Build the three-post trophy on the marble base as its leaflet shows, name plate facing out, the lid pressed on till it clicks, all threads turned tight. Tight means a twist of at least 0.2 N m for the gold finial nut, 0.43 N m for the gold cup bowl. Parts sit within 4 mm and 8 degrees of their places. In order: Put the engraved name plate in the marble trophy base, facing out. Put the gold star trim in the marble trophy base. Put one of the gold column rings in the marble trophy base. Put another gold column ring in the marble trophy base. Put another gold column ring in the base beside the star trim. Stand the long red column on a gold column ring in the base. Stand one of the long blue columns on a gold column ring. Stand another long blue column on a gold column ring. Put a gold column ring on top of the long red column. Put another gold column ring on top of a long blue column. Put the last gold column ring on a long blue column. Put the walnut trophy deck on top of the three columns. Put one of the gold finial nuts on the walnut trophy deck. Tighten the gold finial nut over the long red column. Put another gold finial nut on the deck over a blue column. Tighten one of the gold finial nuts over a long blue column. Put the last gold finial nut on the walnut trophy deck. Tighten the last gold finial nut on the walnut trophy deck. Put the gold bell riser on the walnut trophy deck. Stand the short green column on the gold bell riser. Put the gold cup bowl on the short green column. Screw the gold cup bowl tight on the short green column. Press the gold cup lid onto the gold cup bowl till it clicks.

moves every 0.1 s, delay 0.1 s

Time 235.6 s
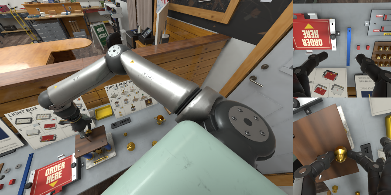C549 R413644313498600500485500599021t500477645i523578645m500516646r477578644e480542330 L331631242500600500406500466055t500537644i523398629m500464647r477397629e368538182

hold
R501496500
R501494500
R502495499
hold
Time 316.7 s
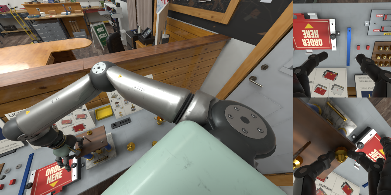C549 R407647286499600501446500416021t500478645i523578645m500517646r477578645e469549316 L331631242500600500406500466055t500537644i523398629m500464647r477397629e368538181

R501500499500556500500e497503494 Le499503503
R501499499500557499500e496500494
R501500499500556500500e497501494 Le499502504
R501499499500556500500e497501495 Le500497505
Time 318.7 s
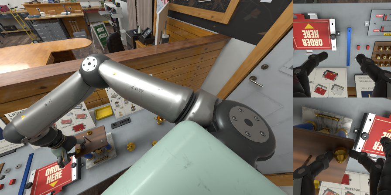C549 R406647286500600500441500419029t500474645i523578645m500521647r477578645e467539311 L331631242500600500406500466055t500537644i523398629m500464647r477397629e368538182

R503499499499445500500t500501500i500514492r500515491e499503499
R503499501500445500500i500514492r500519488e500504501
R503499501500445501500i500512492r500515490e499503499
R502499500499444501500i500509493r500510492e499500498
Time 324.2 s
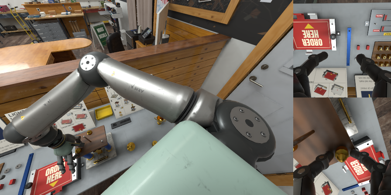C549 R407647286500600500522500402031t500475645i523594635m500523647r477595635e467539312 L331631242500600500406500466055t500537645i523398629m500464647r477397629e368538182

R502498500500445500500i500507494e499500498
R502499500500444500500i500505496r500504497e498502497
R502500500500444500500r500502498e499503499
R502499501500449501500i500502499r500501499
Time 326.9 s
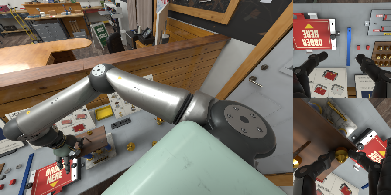C549 R406647286500600500449500414021t500479645i523587641m500517646r477584642e468550316 L331631242500600500406500466055t500537644i523398629m500464647r477397629e368538182

R501498500500558500500e499499498
R501498500500557500500r500496502e499502498
R501499500500556500500e498500498
R501498500500557500500
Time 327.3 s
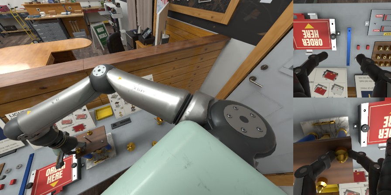C549 R406648286500600500401500484021t500478645i523587641m500517646r477579644e468551316 L331632242500600500406500466055t500537645i523398629m500464647r477397629e368538182

R501498500500557499500e499508498
R501499500500553499500e498502497
R502498500500533500500 Le499503504
R502498499500510500500
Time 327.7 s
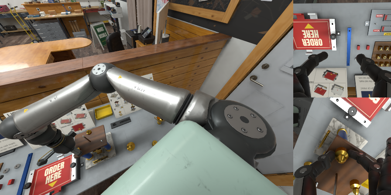C549 R406645287500600500414500550021t500479645i523587641m500517646r477579645e468550316 L331629242500600500406500466055t500537644i523398629m500464647r477397629e368537181

R501499499500502500500
hold
R501499500500499501500t500509498m500489496r500499500
R501499500500494501500t500503499m500496499
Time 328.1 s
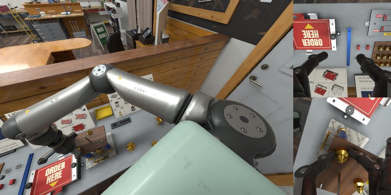C549 R406647287500600500416500554021t500479645i523587641m500517647r477578645e468551316 L331631242500600500406500466055t500537644i523398629m500464647r477397629e368538182

R501499499500487500500t500499500m500501500r500501500
R502499499500470500500r500501500
R502499500500453500500t500499500m500501500
R502499500500446501500m500501500
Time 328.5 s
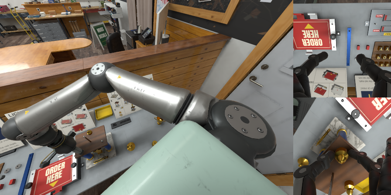C549 R406647286500600500403500524025t500477645i523587641m500519647r477579645e468549316 L331631242500600500406500466055t500537644i523398629m500464647r477397629e368538182

R502499500500444501500t500498500m500503500
R502499500500444501500e496484490
R502499499500444501500t500498500m500502500
R502499499500444500500i500502499r500503499e497491492
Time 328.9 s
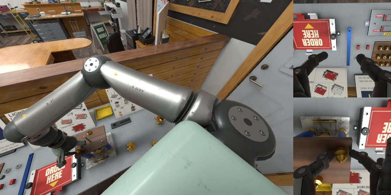C549 R406647286500600500425500434029t500475645i523587641m500522647r477579645e467541313 L331631242500600500406500466055t500537644i523398629m500464647r477397629e368538182

R503499499500445500500t500500499i500508494m500502500r500513493e498500496
R502499500500444501500t500501500r500514492
R503499500500444501500i500505496r500511493e498499496
R503499500500443501500i500511491r500507495e499503499
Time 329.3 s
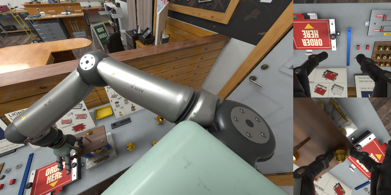C549 R407647286500600500501500400031t500475645i523591638m500523647r477592638e467539312 L331631242500600500406500466055t500537645i523398629m500464647r477397629e368538182

R502499500500445501500r500506495e499503499
R502499500500445500500r500506495e498500496
R502499500500445500500i500507494r500506495e498500496
R502499500500444501500i500504496r500506495e498502497
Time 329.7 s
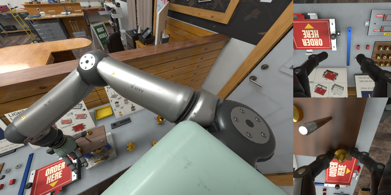C549 R407647286500600500568499426031t500475645i523599632m500524647r477598633e467539312 L331631242500600500406500466055t500537645i523398629m500464647r477397629e368538182

R502499501500447501500e499502499
R502499501500468501500
R502499500500489501500
hold
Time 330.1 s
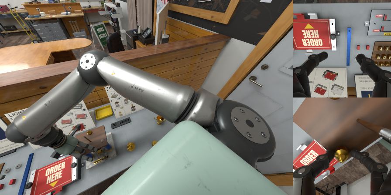C549 R407647286500600500598500479031t500475645i523602629m500524647r477602629e467539312 L331631242500600500406500466055t500537644i523398629m500464647r477397629e368538182

hold
Rt500502500m500497500
Rt500505500m500494500
Rt500505500
Rt500505500m500494500
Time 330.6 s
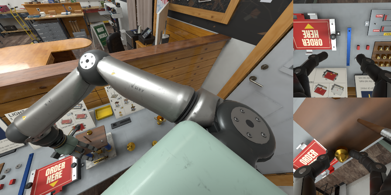C549 R407647286500600500598500479024t500478645i523603629m500520647r477602629e468539312 L331631242500600500406500466055t500537645i523398629m500464647r477397629e368538182

Rt500502499m500497499
Rt500506498i500497502m500490497r500499501
R502500500t500510496i500495504m500485493r500495504
Rt500511496i500494505m500483493r500492506
R502499500500504500500t500512496i500494505m500483493
R502499500500524499500i500494505r500494505
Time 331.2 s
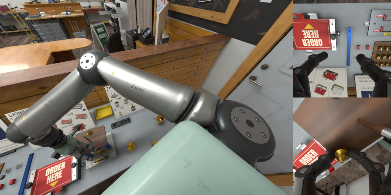C549 R407647286500600500598500478021t500479645i523598633m500518646r477596634e467539313 L331631242500600500406500466055t500537644i523398629m500464647r477397629e368538182

R502499500500546499500i500493505m500484494r500493504
R502499500501556500500i500493504r500493504
R502499499501557500500i500493504r500493504
R502499499500557499500i500493504r500493504
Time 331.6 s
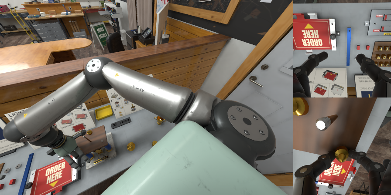C549 R407647286500600501553501415021t500479645i523588639m500518646r477588640e468547315 L331631242500600500406500466055t500537644i523398629m500464647r477397629e368538182

R502499499500557500500e499515502
R502499499500558500500i500494503r500493504e499508500
R502499499500558500500i500495503r500494503e498502498
R502499499500557500500i500495503e498502498
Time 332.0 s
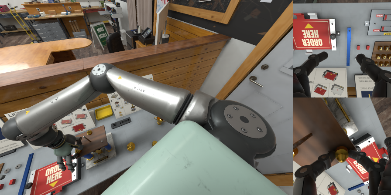C549 R407647286500600500468500405021t500479645i523582643m500518646r477580644e469550316 L331631242500600500406500466055t500537645i523398629m500464647r477397629e368538181

R502499498500556500500e498501497
R502499499499557500500i500497502e498498496
R502499499499558500500e498501497 Le500499504
R502499498500558500500e498502498
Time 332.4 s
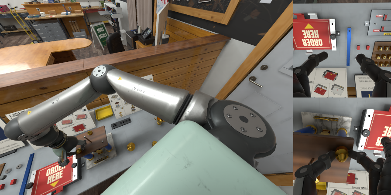C549 R406649287500600500407500463021t500479645i523579645m500518646r477578645e468552316 L331632242500600500406500466055t500537644i523398629m500464647r477397629e368538182

R502498498500557500500e499499497
R501498500500556500500e499501498
R501499500500553500500
R502498500500533500500
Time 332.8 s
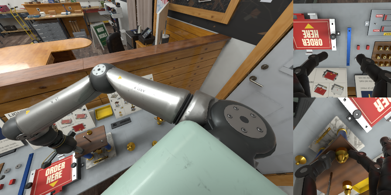C549 R406647287500600500407500536021t500479645i523578645m500518646r477578645e468550316 L331631242500600500406500466055t500537644i523398629m500464647r477397629e368538182

R502498500500512500500
Rt500510497m500486496r500499500
Rt500506498m500492498
Rt500505498i500502499m500493498r500502499
Ri500504498r500505498
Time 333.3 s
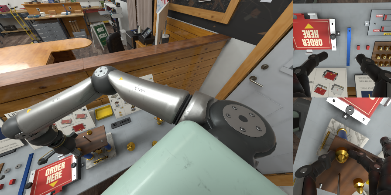C549 R406647287500600501416500554022t500479645i523578645m500518647r477577645e469553317 L331631242500600500406500466055t500537645i523398629m500464647r477397629e368538182

R501499500500497500500t500503499i500502499m500496499r500502499
R501499500500493500500t500501500i500499501m500499500r500498501
R502499499500480500500t500499500m500501500
R502499499500460500500e496487496
